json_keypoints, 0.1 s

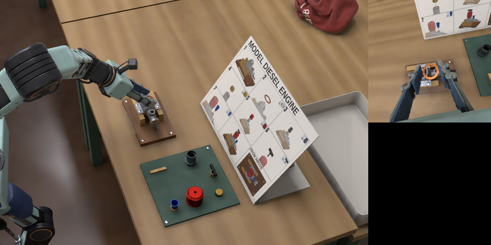R 516 201 142, 62 19 -76, 30 -96 0, 39. Base. Camera 366 -933 1382, 15 63 -76, 98 -18 5
{"arm": {"points": [440.7, 177.8, 233.2, 506.9, 229.5, 142.5, 524.5, 172.8, 142.4]}, "base": [0.0, 0.0, 0.000]}

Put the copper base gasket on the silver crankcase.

{"arm": {"points": [442.1, 203.0, 230.8, 506.9, 256.5, 140.7, 525.6, 204.1, 140.3]}, "base": [-0.2, -0.3, 0.000]}
